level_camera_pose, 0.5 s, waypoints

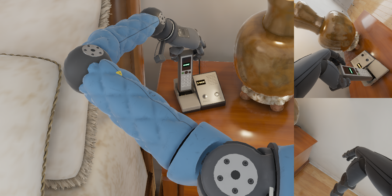R 805 615 632, 0 100 0, 15 0 99, 96, tips 17 -13 122, 29 106 124, 6 107 125, -18 107 121. L 65 719 830, -7 93 36, -98 0 -19, 41, tips 17 -20 123, 26 -78 124, 6 -78 124, -15 -72 121. Camera 906, -5 73 68, 100 7 0
R701654408500600500515500599096t500500500i500500500m500500500r500500500 L516680457493593536402500481041t500500500i500500500m500500500r500500500

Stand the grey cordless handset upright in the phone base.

L516682458493593536402500481027t503476494i499516497m500509498
